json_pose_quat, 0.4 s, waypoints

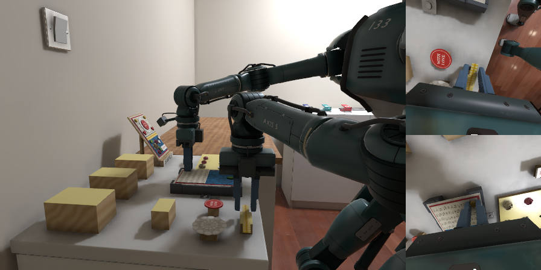R 560 -57 42, 0 0 -100, -2 -100 0, 13. L 398 164 32, 0 0 -100, -100 1 0, 23. Base. Camera 426 710 291, 11 -97 -19, -99 -12 0
{"right": {"position": [0.560, -0.057, 0.042], "rotation": [0.001, 1.000, -0.008, 0.000], "gripper": 0.013}, "left": {"position": [0.398, 0.164, 0.032], "rotation": [0.001, 0.703, -0.711, 0.000], "gripper": 0.023}, "base": [0.000, 0.000, 0.000]}

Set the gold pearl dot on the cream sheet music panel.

{"right": {"position": [0.561, -0.057, 0.042], "gripper": 0.028}}
